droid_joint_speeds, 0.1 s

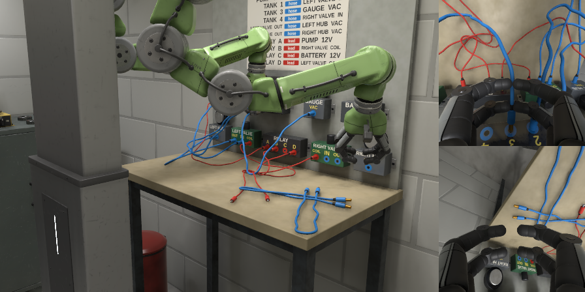R joints 47 -25 71 61 159 128 -30, 422 -417 144, 34 23 -91, -56 83 0, 14, tips 19 -15 131, 18 15 131, -18 15 131, -18 -15 130. L joints -19 10 64 33 40 -133 -25, 579 71 194, 8 14 -99, 0 99 14, 0, tips 19 8 131, 18 -8 133, -18 -9 130, -18 10 130. Torso joints 826. Base. Camera -517 -888 395, 68 70 -21, 72 -70 0

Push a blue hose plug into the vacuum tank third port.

[0.00, 0.00, 0.00, 0.00, 0.00, 0.00, 0.00, 0.89, 0.000, 0.000, 0.000, 0.000, 0.000, 0.000, 0.000, 0.000, 0.000, 0.000, 0.000, 0.000, 0.00, 0.05, -0.06, -0.01, -0.03, 0.05, -0.03, 1.00, 0.000, 0.000, 0.000, 0.000, 0.000, 0.000, 0.000, 0.000, 0.000, 0.000, 0.000, 0.000, 0.000, 0.000, 0.000, 0.00]
